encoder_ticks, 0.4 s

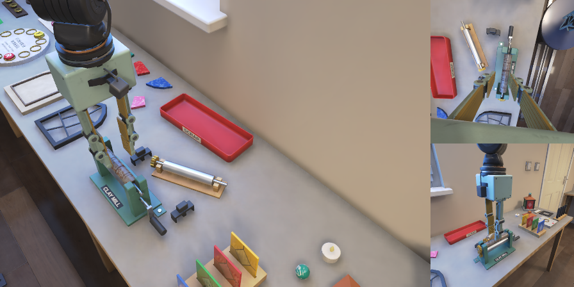R joints -39 42 114 0 23 -51, 576 447 133, 1 1 -100, -100 0 -1, 44. Torso joints 156. Camera 390 -100 702, 45 53 -72, 76 -65 0
1600,2521,3345,2046,2315,1471,44,156

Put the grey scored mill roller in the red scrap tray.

1601,2543,3355,2048,2294,1468,44,155
